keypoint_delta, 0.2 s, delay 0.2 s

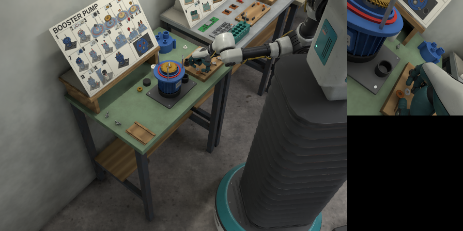R 114 1076 1154, 0 100 0, -82 0 57, 17, tips 17 25 107, 17 70 108, 6 43 74, -9 40 66, -21 39 59. Base. Camera 1898, 0 77 63, 100 0 0

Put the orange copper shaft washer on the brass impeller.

R500504501500501495497501506t500500500i500500500m500500501r500500500l500500500 B500500500
